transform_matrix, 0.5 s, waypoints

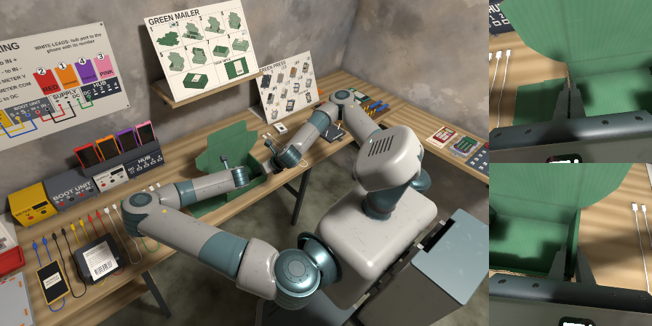R 578 -97 36, 61 0 -79, 0 -100 0, 18. L 626 113 36, 66 0 -75, -1 -100 0, 2. Base. Camera -53 494 951, 55 -44 -71, -61 -79 2
right matrix: 0.790 -0.003 0.613 0.578 -0.001 -1.000 -0.004 -0.097 0.613 0.003 -0.790 0.036; gripper: 0.018
left matrix: 0.753 -0.008 0.658 0.626 -0.008 -1.000 -0.002 0.113 0.658 -0.004 -0.753 0.036; gripper: 0.002
base: 0.000 0.000 0.000

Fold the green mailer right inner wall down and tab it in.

right matrix: 0.786 -0.003 0.618 0.578 -0.001 -1.000 -0.004 -0.101 0.618 0.002 -0.786 0.037; gripper: 0.016
left matrix: 0.760 -0.008 0.650 0.626 -0.008 -1.000 -0.004 0.113 0.650 -0.002 -0.760 0.033; gripper: 0.000
